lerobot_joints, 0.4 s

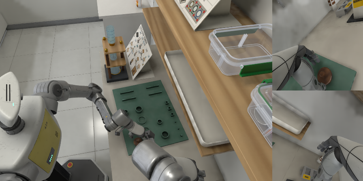R joints 93 58 -47 87 -107 96 -135, 658 -171 529, 0 0 -100, 100 0 0, 104, tips 9 -10 133, 25 112 135, 7 113 135, -11 113 131. L joints 20 40 -46 127 15 -80 48, 531 161 68, 0 0 -100, -97 26 0, 66, tips 12 -9 134, 26 -92 136, 7 -92 135, -11 -43 71. Torso joints 796. Base. Camera 510 -341 1200, 1 62 -78, 100 -1 0
{"right_j1.pos": 92.5, "right_j2.pos": 58.1, "right_j3.pos": -47.4, "right_j4.pos": 86.9, "right_j5.pos": -106.5, "right_j6.pos": 96.5, "right_j7.pos": -134.9, "right_grip.pos": 100, "right_thumb_x.pos": 8.8, "right_thumb_y.pos": -9.9, "right_thumb_z.pos": 133.1, "right_index_x.pos": 24.9, "right_index_y.pos": 112.2, "right_index_z.pos": 134.9, "right_middle_x.pos": 6.5, "right_middle_y.pos": 112.7, "right_middle_z.pos": 135.3, "right_ring_x.pos": -11.4, "right_ring_y.pos": 113.1, "right_ring_z.pos": 131.3, "left_j1.pos": 19.6, "left_j2.pos": 39.6, "left_j3.pos": -45.8, "left_j4.pos": 126.7, "left_j5.pos": 15.3, "left_j6.pos": -79.9, "left_j7.pos": 48.4, "left_grip.pos": 64, "left_thumb_x.pos": 11.8, "left_thumb_y.pos": -9.5, "left_thumb_z.pos": 134.0, "left_index_x.pos": 26.1, "left_index_y.pos": -91.7, "left_index_z.pos": 135.5, "left_middle_x.pos": 7.0, "left_middle_y.pos": -92.0, "left_middle_z.pos": 135.1, "left_ring_x.pos": -10.6, "left_ring_y.pos": -43.2, "left_ring_z.pos": 71.2, "t1.pos": 796.1, "forward.pos": 0.0, "left.pos": 0.0, "turn_left.pos": 0.0}

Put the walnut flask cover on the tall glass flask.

{"right_j1.pos": 92.5, "right_j2.pos": 58.1, "right_j3.pos": -47.4, "right_j4.pos": 86.9, "right_j5.pos": -106.5, "right_j6.pos": 96.5, "right_j7.pos": -134.9, "right_grip.pos": 100, "right_thumb_x.pos": 8.8, "right_thumb_y.pos": -9.9, "right_thumb_z.pos": 133.1, "right_index_x.pos": 24.9, "right_index_y.pos": 112.2, "right_index_z.pos": 134.9, "right_middle_x.pos": 6.5, "right_middle_y.pos": 112.7, "right_middle_z.pos": 135.4, "right_ring_x.pos": -11.4, "right_ring_y.pos": 113.1, "right_ring_z.pos": 131.4, "left_j1.pos": 19.5, "left_j2.pos": 39.8, "left_j3.pos": -45.6, "left_j4.pos": 126.5, "left_j5.pos": 15.4, "left_j6.pos": -79.6, "left_j7.pos": 48.3, "left_grip.pos": 64, "left_thumb_x.pos": 11.6, "left_thumb_y.pos": -9.9, "left_thumb_z.pos": 133.9, "left_index_x.pos": 26.0, "left_index_y.pos": -91.9, "left_index_z.pos": 135.6, "left_middle_x.pos": 6.9, "left_middle_y.pos": -91.8, "left_middle_z.pos": 135.2, "left_ring_x.pos": -10.6, "left_ring_y.pos": -43.7, "left_ring_z.pos": 70.6, "t1.pos": 796.1, "forward.pos": -0.1, "left.pos": 0.2, "turn_left.pos": 0.0}
